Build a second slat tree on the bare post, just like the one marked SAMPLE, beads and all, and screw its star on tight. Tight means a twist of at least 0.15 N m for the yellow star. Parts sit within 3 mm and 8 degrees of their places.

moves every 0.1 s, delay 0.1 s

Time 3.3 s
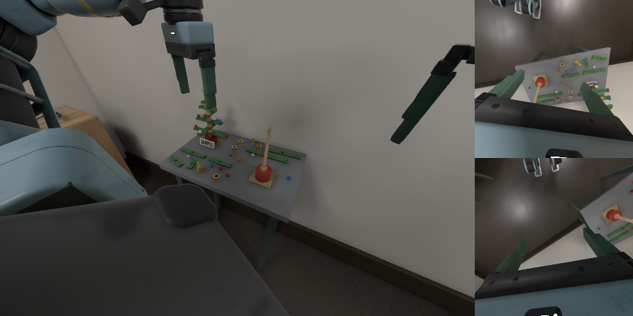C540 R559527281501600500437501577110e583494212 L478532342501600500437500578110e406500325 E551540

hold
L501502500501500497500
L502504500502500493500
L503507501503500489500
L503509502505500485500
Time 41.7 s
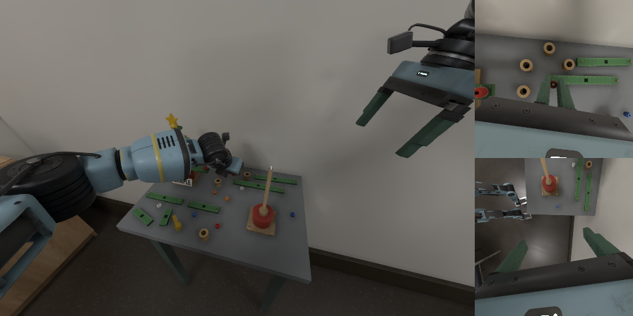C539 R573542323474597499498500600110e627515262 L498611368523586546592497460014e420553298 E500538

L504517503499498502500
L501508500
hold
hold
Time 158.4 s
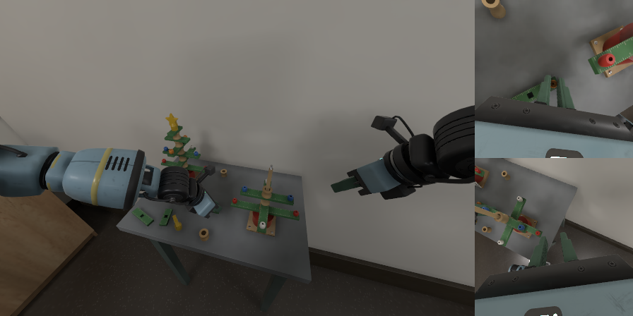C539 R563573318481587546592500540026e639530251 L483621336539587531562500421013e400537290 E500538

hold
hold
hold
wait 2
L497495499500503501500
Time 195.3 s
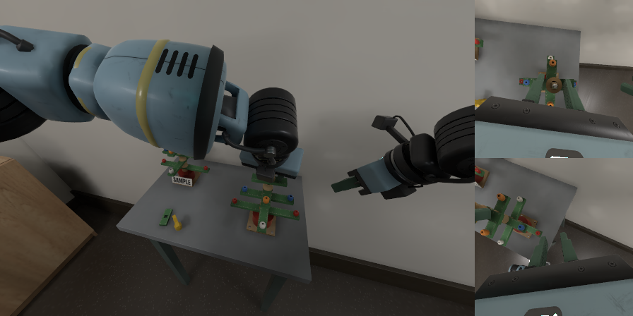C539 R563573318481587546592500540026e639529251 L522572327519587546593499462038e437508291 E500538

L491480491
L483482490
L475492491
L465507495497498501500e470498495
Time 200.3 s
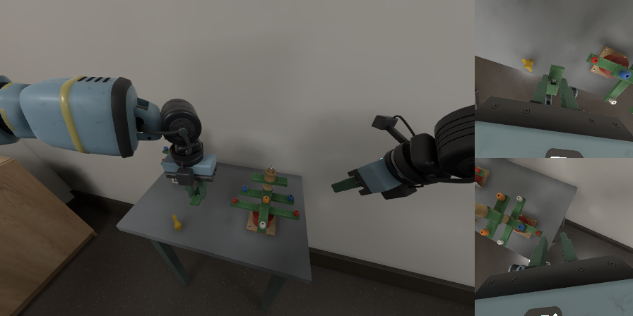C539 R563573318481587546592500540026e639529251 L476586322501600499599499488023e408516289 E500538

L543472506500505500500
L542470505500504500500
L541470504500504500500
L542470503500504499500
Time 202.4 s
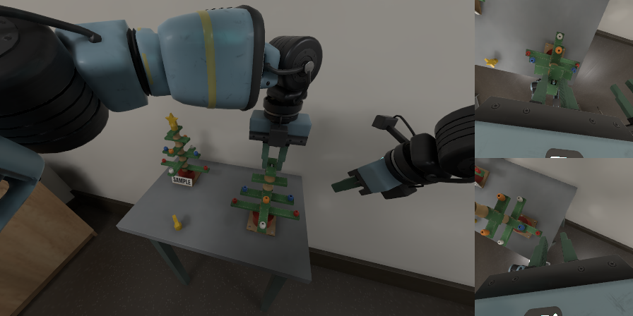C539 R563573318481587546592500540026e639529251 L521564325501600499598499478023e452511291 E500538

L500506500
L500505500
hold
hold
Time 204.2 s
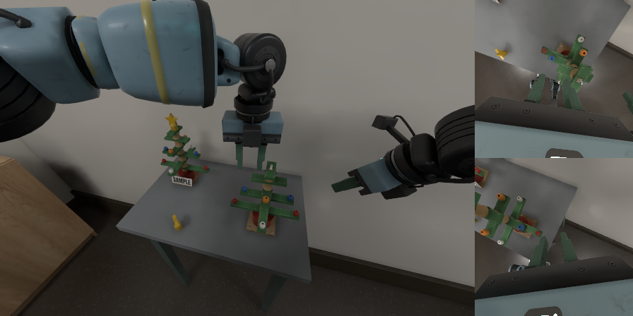C539 R563573318480587546592500540026e639529251 L505565323501600500600499496034e435508291 E500538

L458534497500482500500e462505496
L458534497500482500500e464506495
L457533497500482500500e465508494
L456532497500483500500e466509493
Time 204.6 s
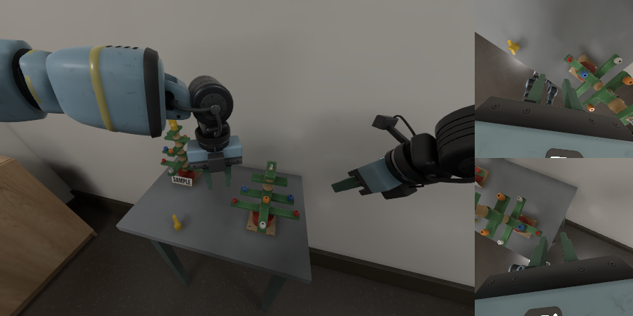C539 R563573318480587546592500540026e639529251 L486580322501600500597499523034e417511289 E500538

L455531496499484500500
L456530495499485500500
L457532495500486501500
L461531495500489501500
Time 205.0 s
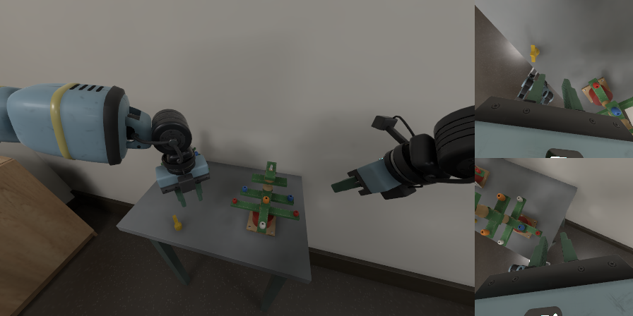C539 R563573318481587546592500540026e639529251 L467594320501600499588499547034e402516285 E500538

L473528496500494500500
L485523498
L494513500e499502500
Le502500501
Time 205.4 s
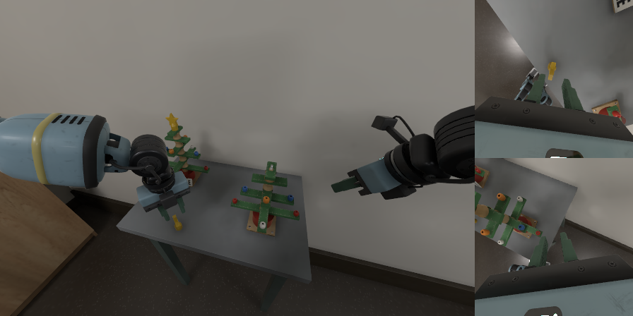C539 R563573318481587546592500540026e639529251 L454607319501600500583499556034e393522282 E500538

L500500500
hold
L500501500
L499509500
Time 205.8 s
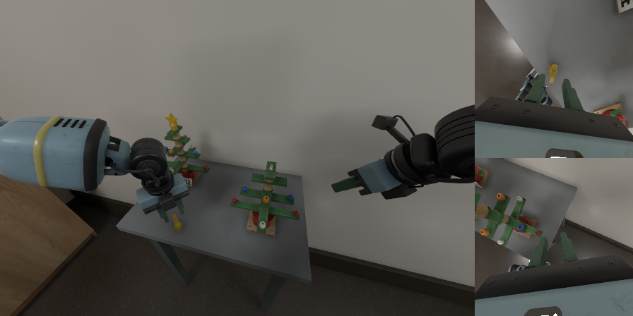C539 R563573318481587546592500540026e639529251 L454608319501600500583499556034e393522282 E500538

L498517500
L499520500
L500518500
L500513500e499513503
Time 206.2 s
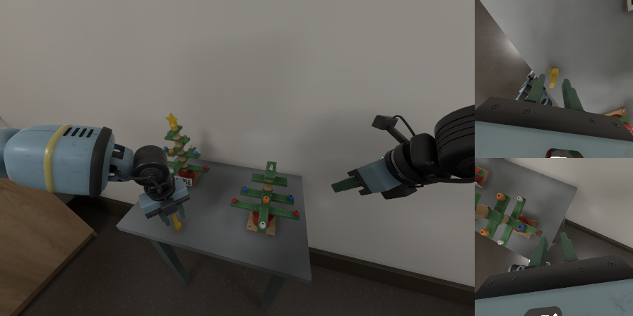C539 R563573318481587546592500540026e639529251 L453614319501600500583499556034e393525284 E500538

L500508500e496513501
hold
hold
hold
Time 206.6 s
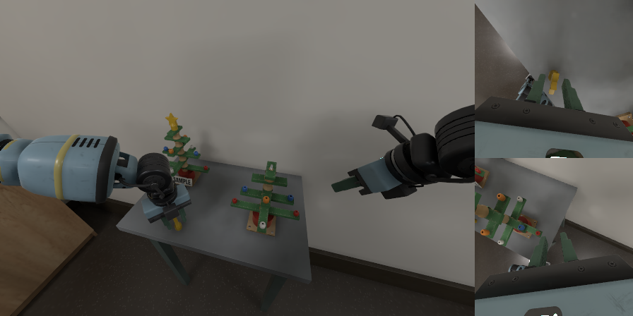C539 R563573318481587546592500540026e639529251 L453618319501600500583499556034e392529284 E500538

L500500500500500500466
hold
hold
hold
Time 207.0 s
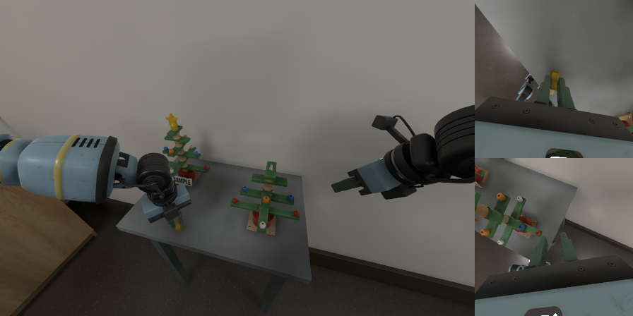C539 R563573318481587546592500540026e639529251 L453618319501600500583499556010e392529284 E500538

hold
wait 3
L504489500
L509477501500499500500
L519468502500497500500
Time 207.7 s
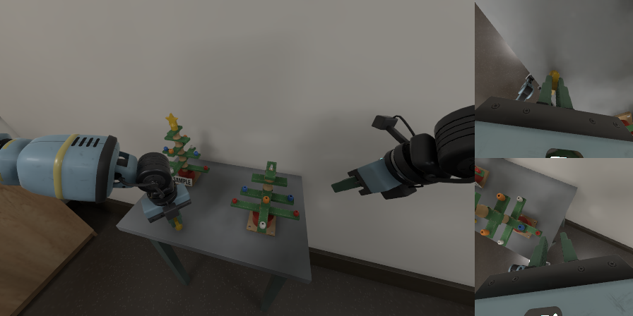C539 R563573318481587546592500540026e639529251 L454616319501600500583499556010e393529284 E500538

L528465502500496500500
L534463503500495500500
L536464503500495500500
L536465503499495500500e530480507
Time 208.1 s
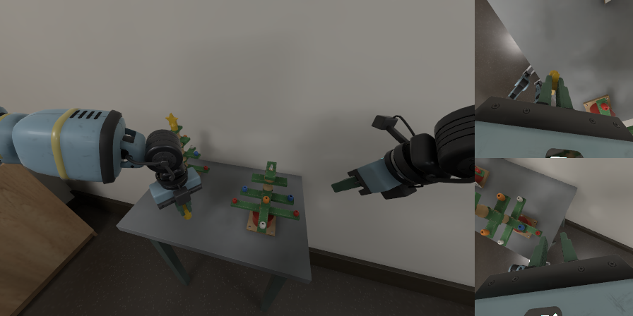C539 R563573318481587546592500540026e639529251 L465601320501600500580499560010e399521286 E500538

L537465504500494500500
L537466503500494500500
L537466503500495500500
L537465504500495500500
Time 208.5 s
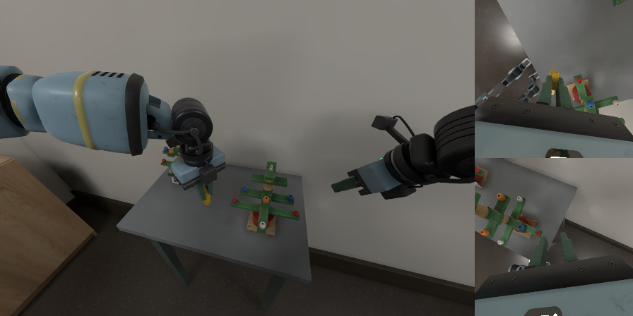C539 R563573318481587546592500540026e639529251 L483583321501600500574500568010e417512290 E500538

L537466503500494500500
L537466503500494500500
L537465504500494500500
L537466503500495500500
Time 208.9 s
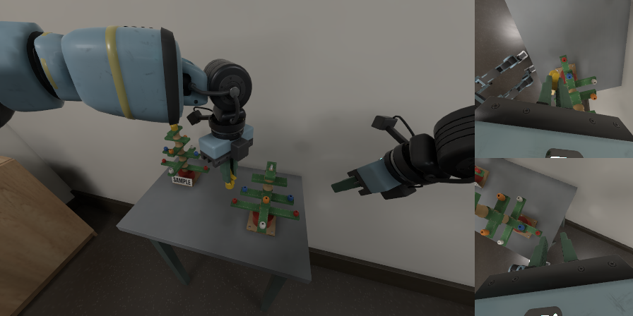C539 R563573318481587546592500540026e639529251 L498569322501600499568500573010e428507290 E500538

L537468503500495500500
L536472503500496500500
L532478503501496499500
L525489502501497499500
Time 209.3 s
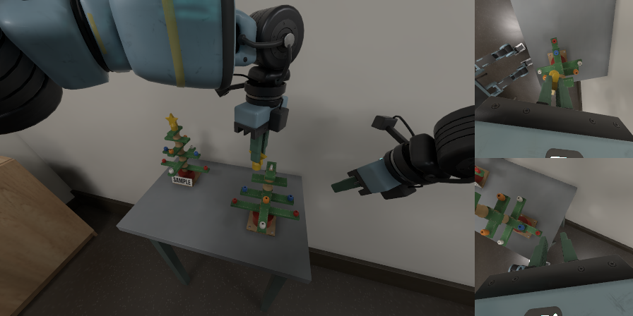C539 R563573318481587546592500540026e639529251 L514555324500600498562501578010e446504288 E500538

L516500502
L507504501
hold
hold
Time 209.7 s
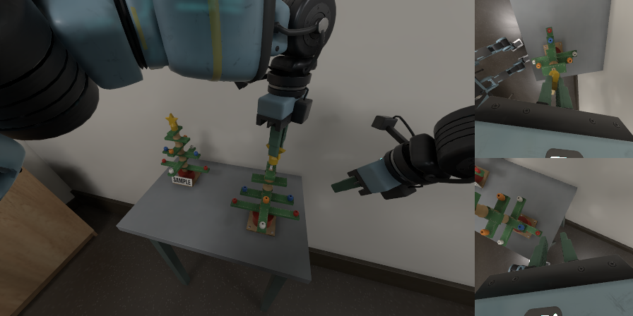C539 R563573318481587546592500540026e639529251 L522553324501600499560500580010e454505287 E500538

L500500500
hold
L500503501
L499506501
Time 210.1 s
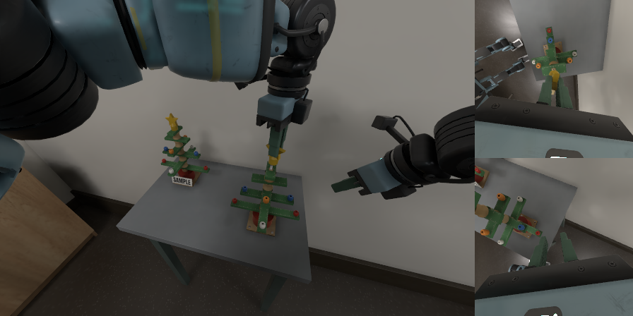C539 R563573318481587546592500540026e639529251 L522553324501600499560500580010e454505287 E500538

L499507500499500501500
L499507500
L500508500500500500500
L500507500
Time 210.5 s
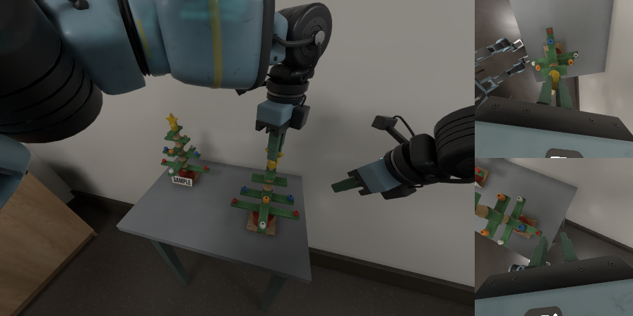C539 R563573318481587546592500540026e639529251 L521556325500600498560501580010e454506288 E500538

L500504500
hold
hold
hold
L501501500500523500500
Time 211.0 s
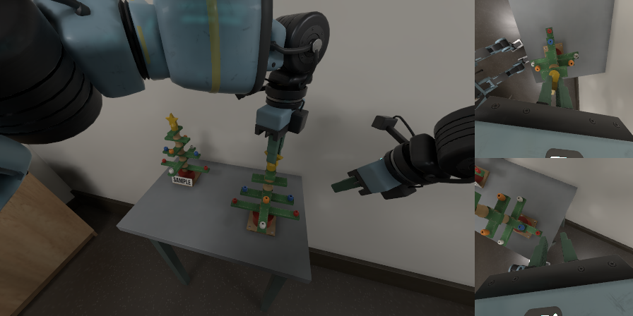C539 R563573318481587546592500540026e639529251 L521558325500600499560501580010e454506288 E500538

L501501500500545499500
L501501500500552499500e499506504
L501500500500554499500
L501500500499554499500
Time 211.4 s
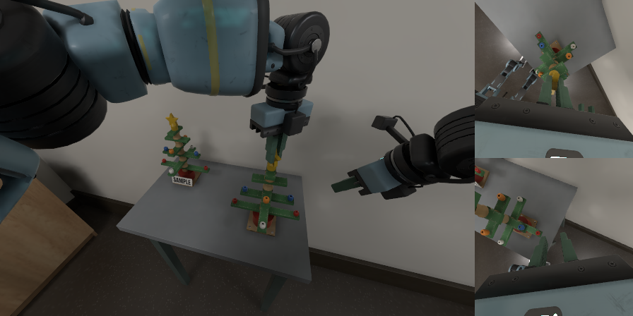C539 R563573318481587546592500540026e639529251 L521558325500600499593500538010e453508290 E500538

L502500500499554499500
L502500500499554499500
L502500500499553499500
L502500500499553499500
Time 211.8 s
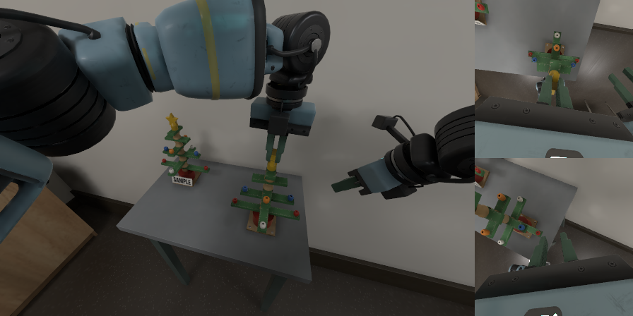C539 R563573318481587546592500540026e639529251 L521558325500600499591499458010e453512292 E500538

L502500500499554499500
L502500500499554499500
L502500500499554499500
L502500500499554499500
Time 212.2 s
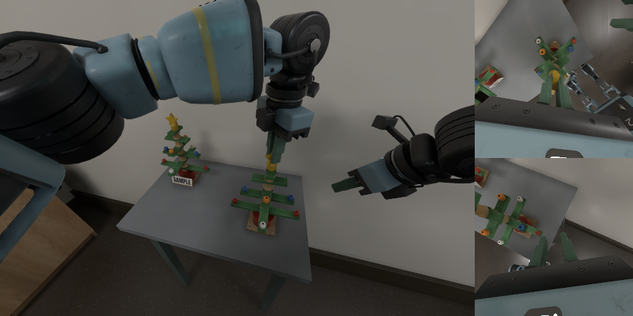C539 R563573318481587546592500540026e639529251 L521558325500600499532499405010e453516293 E500538

L503500500499554499500e503503501
L503500500499554499500
L503500499499554499500
L503500499499554499500
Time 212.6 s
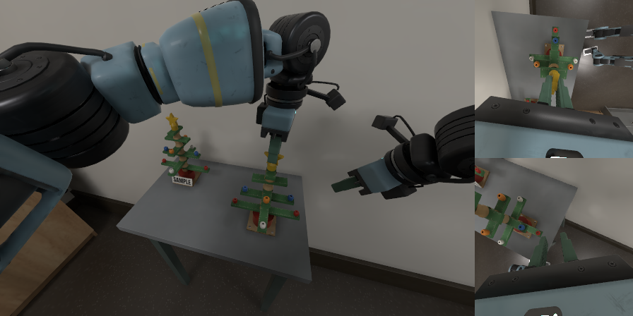C539 R563573318481587546592500540026e639529251 L521558325500600499444499417010e453519294 E500538

L503500499499550499500
L502500499499531499500
L502499499499511500500
hold
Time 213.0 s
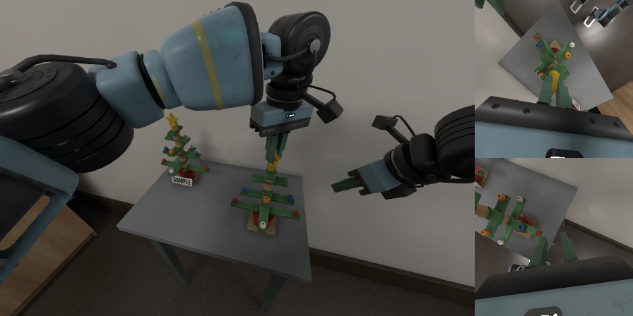C539 R563573318481587546592500540026e639529251 L521558325500600500408500461010e453520295 E500538

hold
L502500499499500500540
L502500499499496500540
L501500499499478500539
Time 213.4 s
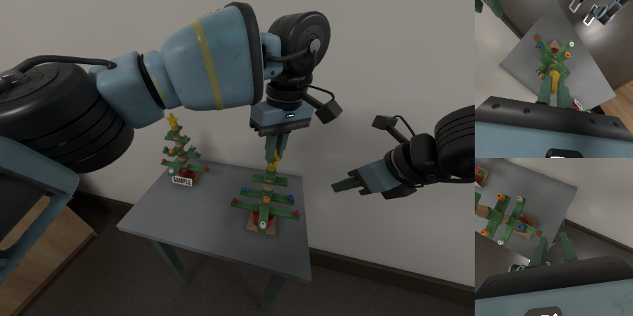C539 R563573318481587546592500540026e639529251 L521558325500600499408500462019e453520295 E500538

L500499500500459500500
L500500501500451500500
L500500500500449500500
L500500499500449501500
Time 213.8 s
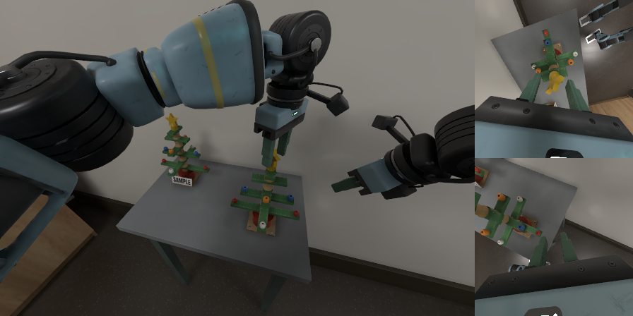C539 R563573318481587546592500540026e639529251 L522558325500600499439499421050e453519294 E500538

L500500500500449501500e500491496
L500500500500449500500
L499500500500449500500
L499500500500449500500
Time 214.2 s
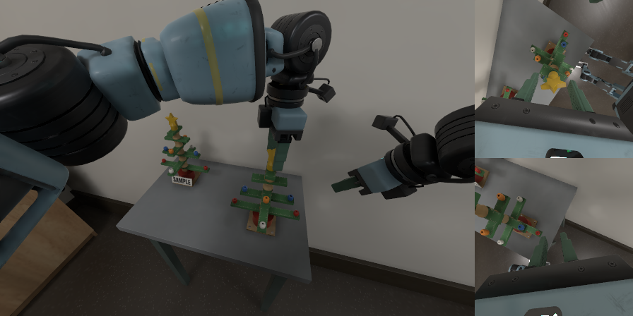C539 R563573318481587546592500540026e639529251 L522558324500600498513498401058e453516293 E500538

L500500500500449501500
L500500500500449501500
L501500500500449500460
L500500501501449500460
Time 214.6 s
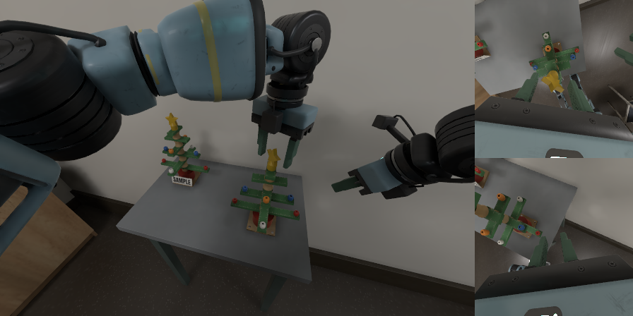C539 R563573318481587546592500540026e639529251 L522558324500600498579499439058e453513292 E500538

L499500500500449501460
L500500500500449501463e502489494
L501500500500456500500
L502499499500494500500
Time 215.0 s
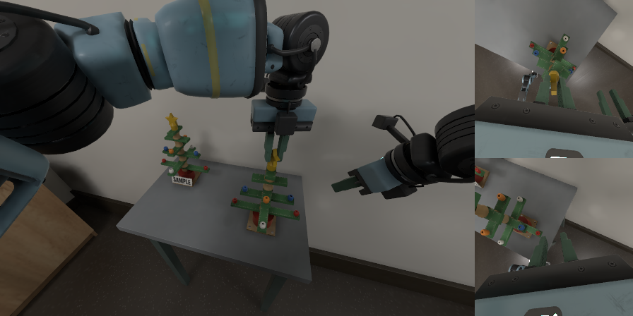C539 R563573318481587546592500540026e639529251 L521558325500600499598500521010e453509290 E500538

L502499499500533500500
L502499499500550499500
L502499499500554499500
L502499499500555499500
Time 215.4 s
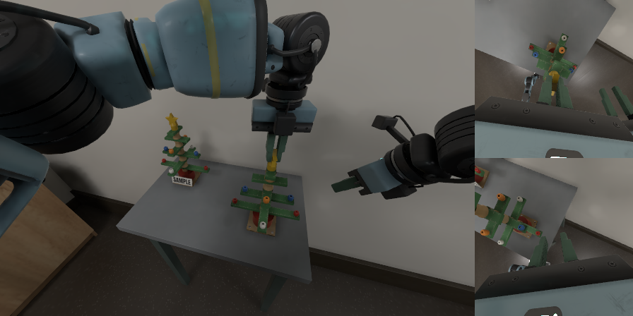C539 R563573318481587546592500540026e639529251 L521558325500600499599500487010e453511291 E500538

L502499499499554499500
L501499499499554499500
L501499499499555499500
L501499499499554499500
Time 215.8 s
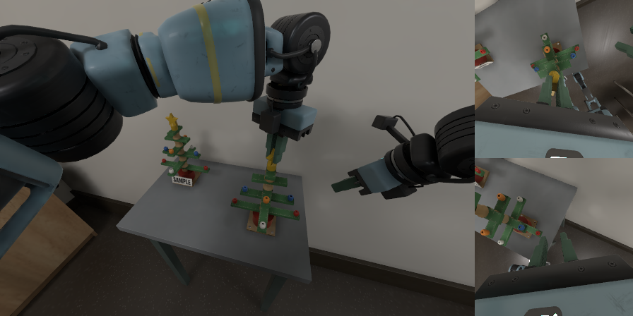C539 R563573318481587546592500540026e639529251 L521558325500600499558499419010e453515293 E500538

L501499499499553499500
L501499499499553499500
L501499500499553499500e500503501
L501499500499553499500
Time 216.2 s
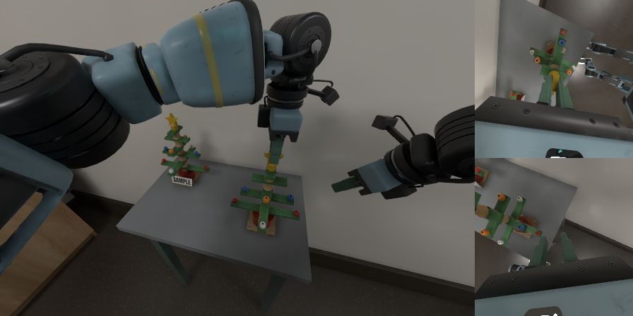C539 R563573318481587546592500540026e639529251 L521558325500600499480499402010e453518294 E500538

L501499500499553499500
L501499500499553499500
L501499500499549499500
L502499500499530499500
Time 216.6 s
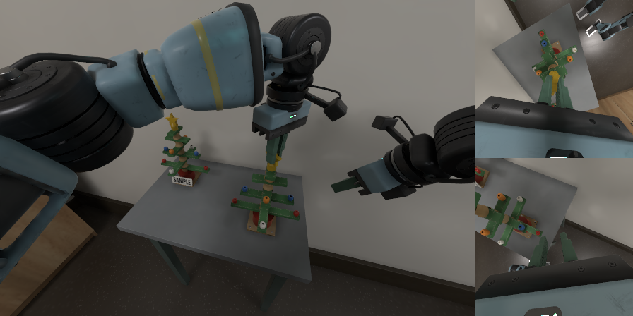C539 R563573318481587546592500540026e639529251 L521558325500600500415500447010e453520295 E500538

L502499501499510500500
L502499501499502500500
hold
hold
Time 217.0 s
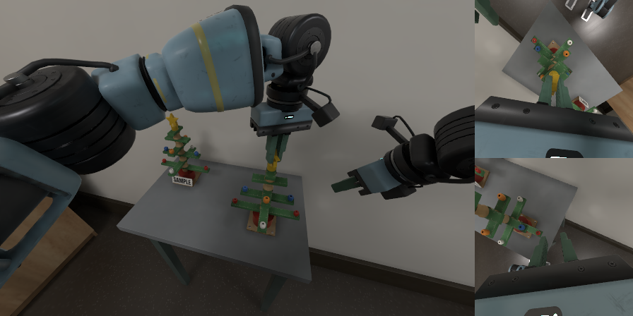C539 R563573318481587546592500540026e639529251 L521559325500600500404500472010e453521295 E500538

L502499501499499500540
L502499501499495500540
L501499500499477500540
L500500500500459500529
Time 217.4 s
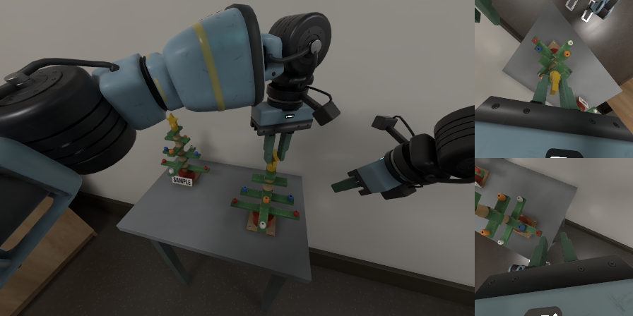C539 R563573318481587546592500540026e639529251 L522558325500600499405500470029e453521295 E500538

L499500500500451500500
L499500500500449500500
L499500500500449500500
L500500500500449500500e499492497
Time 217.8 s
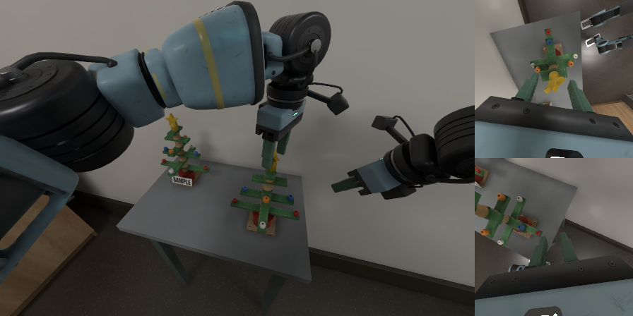C539 R563573318481587546592500540026e639529251 L522558325500600499447499415058e453519294 E500538

L500500500500449500500
L500500499500449500500
L500500500500449500500
L500500500500449501500
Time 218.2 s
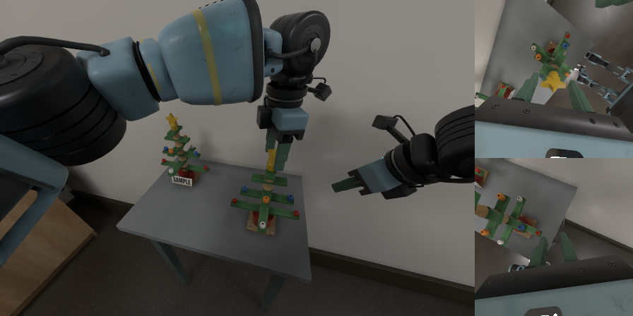C539 R563573318481587546592500540026e639529251 L521558325501600499522499402058e452516293 E500538

L500500500500449501500
L500500500500449500460
L500500500500449500460e500490496
L500500500500449500460
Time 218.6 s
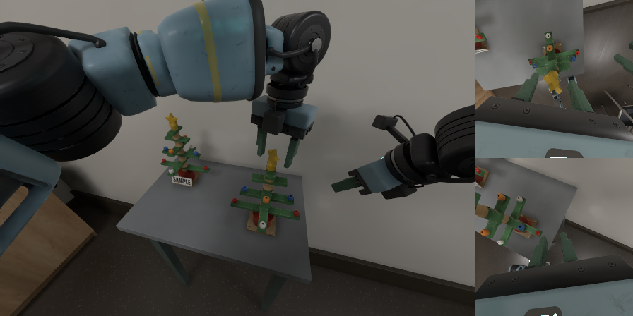C539 R563573318481587546592500540026e639529251 L521558325500600499585499447053e453514292 E500538

L500500500500449500462
L500500500500456500500
L501500499500493500500
L502500499500532500500
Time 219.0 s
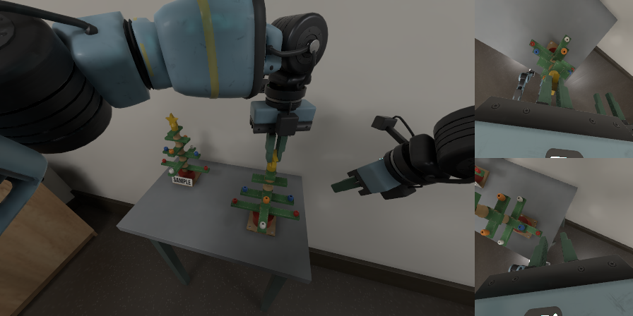C539 R563573318481587546592500540026e639529251 L521558325501600499598499518010e453510291 E500538

L502500499500549500500
L502500499500552500500
L502500499500552499500
L502499499500553499500
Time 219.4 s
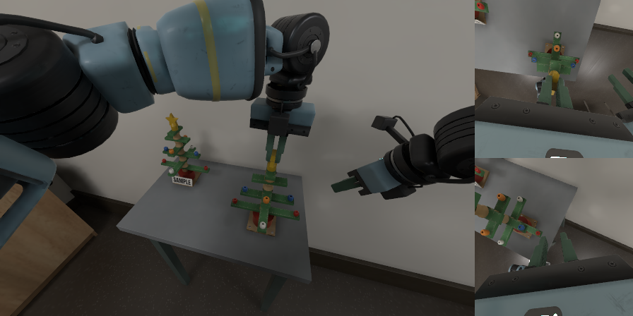C539 R563573318481587546592500540026e639529251 L521558325500600499591499459010e453513292 E500538

L502499499499553499500
L502499499499553499500
L501499499499552499500
L501499499499552499500e500503501
